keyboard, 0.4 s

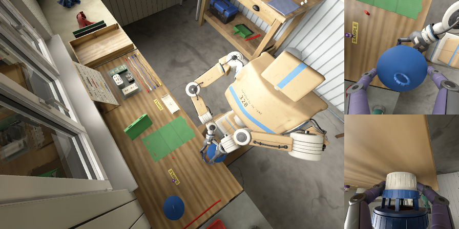R 272 1145 171, 0 64 -77, 100 0 0, 60, tips 0 -40 146, 0 37 147. L 271 942 165, 0 100 0, 62 0 78, 109, tips 0 64 146, 0 -62 147. Base. Camera 1168, 1 92 40, 100 -1 0

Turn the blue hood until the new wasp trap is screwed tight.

R> x15 L> f1 q45 z14 thumb 0 4 0 index 0 -7 0
